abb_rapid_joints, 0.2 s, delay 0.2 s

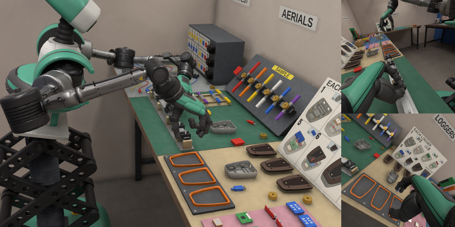R joints 92 117 -61 114 103 -67 -1, 397 -502 173, 0 0 -100, 100 2 0, 51, tips 16 14 124, 24 79 125, 6 80 125, -10 40 66, -21 39 60. L joints 84 17 -66 73 118 -81 -34, 466 -81 66, -51 -14 -85, 4 98 -19, 13, tips 16 -30 124, 21 -47 120, 8 -69 125, -10 -43 56, -22 -42 51. Torso joints 156. Base. Camera 64 -1384 670, 27 86 -42, 96 -28 4
T_ROB_R: MoveAbsJ [92.0,116.6,-60.9,114.3,103.0,-67.4,-0.7], vmax, fine, tool0;
T_ROB_R: g_MoveTo 50.8;
T_ROB_R: Set_thumb [15.5,13.6,124.2];
T_ROB_R: Set_index [23.8,79.0,125.3];
T_ROB_R: Set_middle [6.5,79.6,125.0];
T_ROB_R: Set_ring [-9.8,40.3,65.8];
T_ROB_R: Set_little [-21.4,38.9,59.6];
T_ROB_L: MoveAbsJ [83.7,16.7,-65.7,73.3,118.1,-81.0,-33.6], vmax, fine, tool0;
T_ROB_L: g_MoveTo 13.3;
T_ROB_L: Set_thumb [15.7,-29.6,124.1];
T_ROB_L: Set_index [21.2,-47.3,119.9];
T_ROB_L: Set_middle [8.0,-68.5,125.1];
T_ROB_L: Set_ring [-10.0,-43.3,55.8];
T_ROB_L: Set_little [-21.8,-41.7,51.1];
Set_torso [156.1];
Set_base [0.0,0.0,0.0];

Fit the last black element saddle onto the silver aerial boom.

T_ROB_R: g_MoveTo 50.6;
T_ROB_R: Set_thumb [15.6,14.2,124.4];
T_ROB_R: Set_index [23.8,79.2,125.3];
T_ROB_R: Set_middle [6.4,79.7,125.0];
T_ROB_R: Set_little [-21.6,38.9,59.3];
T_ROB_L: MoveAbsJ [84.3,16.9,-65.1,74.2,118.3,-81.3,-32.4], vmax, fine, tool0;
T_ROB_L: g_MoveTo 33.9;
T_ROB_L: Set_thumb [15.7,-22.2,124.1];
T_ROB_L: Set_index [23.2,-68.4,124.3];
T_ROB_L: Set_middle [7.5,-75.3,125.1];
T_ROB_L: Set_ring [-9.9,-41.0,62.0];
T_ROB_L: Set_little [-21.9,-40.4,54.2];
Set_base [0.0,-0.1,0.0];
